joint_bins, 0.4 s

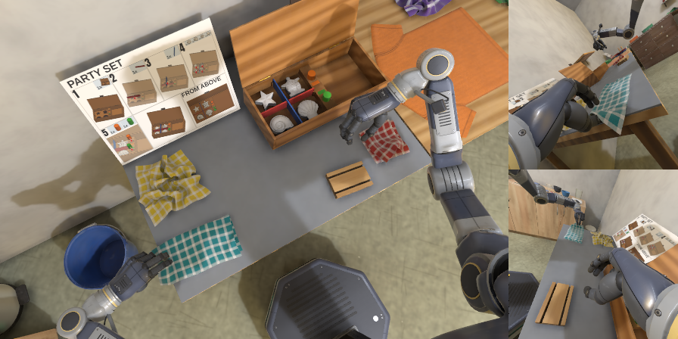R joints 37 61 -26 70 88 -115 -39, 486 -214 183, -26 30 -92, 33 92 20, 29, tips 15 24 124, 23 69 125, 7 69 125, -10 40 66, -21 39 59. L joints 67 56 -54 38 116 -109 -103, 455 392 33, 17 -62 -77, -20 74 -64, 17, tips 15 -32 124, 24 -63 125, 6 -65 125, -10 -40 65, -21 -39 59. Torso joints 483. Base. Camera 303 173 946, 29 -14 -95, -47 -88 -1

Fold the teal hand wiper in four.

128 128 128 128 128 128 128 78 128 128 128 128 128 128 128 128 128 128 128 128 128 128 128 127 129 128 123 127 126 124 16 128 128 130 128 133 129 128 133 129 128 128 130 128 128 129 128 128 128 128
